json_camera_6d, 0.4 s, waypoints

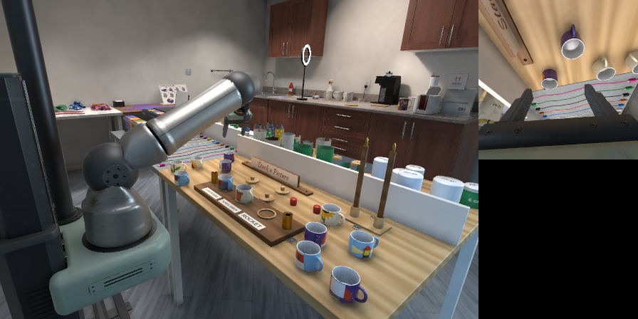R -25 -121 1239, -22 73 65, -89 12 -43, 84. Base. Camera 455, 1 -95 -31
{"arm": {"position": [-0.025, -0.121, 1.239], "rotation": [0.392, 0.675, -0.625, -0.894, 0.121, -0.431], "gripper": 0.084}, "base": [0.000, 0.000, 0.000]}

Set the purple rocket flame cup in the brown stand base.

{"arm": {"position": [-0.034, -0.154, 1.323], "rotation": [0.371, 0.678, -0.635, -0.908, 0.121, -0.401], "gripper": 0.084}, "base": [0.000, 0.000, 0.000]}
